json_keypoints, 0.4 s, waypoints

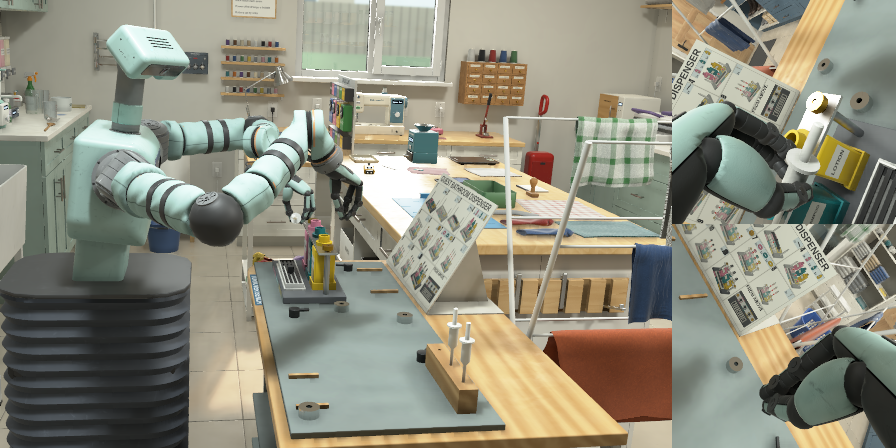R 496 -262 273, 0 0 -100, 94 34 0, 0, tips 12 34 104, 20 39 105, 5 41 105. L 436 13 197, 4 7 -100, -92 40 -1, 11, tips 13 -24 104, 20 -48 105, 5 -48 105. Base. Camera 209 -1785 631, 17 96 -24, 99 -16 5
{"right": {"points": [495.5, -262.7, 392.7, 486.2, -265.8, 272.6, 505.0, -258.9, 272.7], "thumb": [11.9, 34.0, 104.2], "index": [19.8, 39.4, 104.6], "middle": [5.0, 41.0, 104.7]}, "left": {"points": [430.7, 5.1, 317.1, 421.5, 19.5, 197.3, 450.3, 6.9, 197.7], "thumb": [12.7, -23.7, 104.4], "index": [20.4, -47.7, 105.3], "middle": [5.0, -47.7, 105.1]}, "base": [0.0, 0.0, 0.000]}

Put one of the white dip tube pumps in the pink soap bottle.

{"right": {"points": [495.8, -262.5, 392.8, 486.5, -265.6, 272.8, 505.3, -258.8, 272.8], "thumb": [12.1, 37.2, 103.2], "index": [19.9, 40.2, 104.5], "middle": [4.9, 39.3, 103.8]}, "left": {"points": [460.3, 69.5, 355.4, 443.2, 48.6, 238.1, 461.7, 40.8, 238.5], "thumb": [14.5, -35.3, 101.1], "index": [19.4, -42.4, 103.9], "middle": [5.2, -40.8, 102.0]}, "base": [0.0, 0.1, 0.000]}
